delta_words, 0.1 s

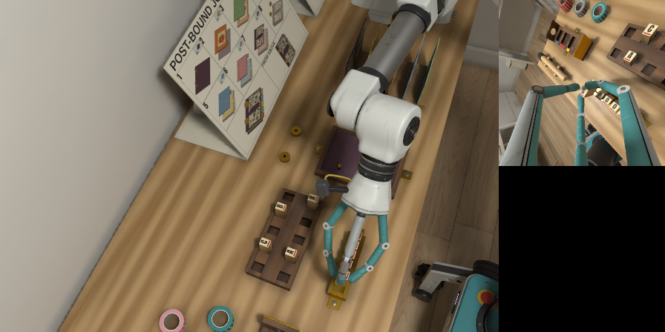R 93 864 276, -25 78 -57, 30 62 72, 16, tips 0 -12 198, 14 5 199, -15 6 199. Camera 966, -7 86 51, 100 8 0

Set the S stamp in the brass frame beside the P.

R left 1 down 12 tipright 1 close 15t500500500i494499498m506499498
